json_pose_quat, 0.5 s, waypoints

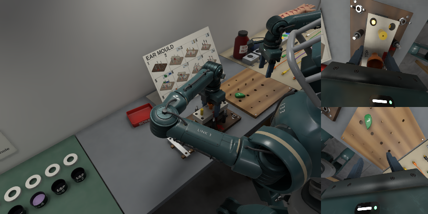R 352 -228 144, 1 0 -100, 83 -56 1, 66. L 394 74 62, -1 -1 -100, -100 1 1, 58. Base. Camera -76 621 751, 63 -39 -67, -60 -79 -10
{"right": {"position": [0.352, -0.228, 0.144], "rotation": [0.002, 0.883, 0.470, 0.003], "gripper": 0.066}, "left": {"position": [0.394, 0.074, 0.062], "rotation": [0.008, 0.705, -0.709, 0.002], "gripper": 0.058}, "base": [0.000, 0.000, 0.000]}

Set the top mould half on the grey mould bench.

{"left": {"position": [0.403, 0.103, 0.106], "rotation": [0.008, 0.705, -0.709, 0.003], "gripper": 0.048}}
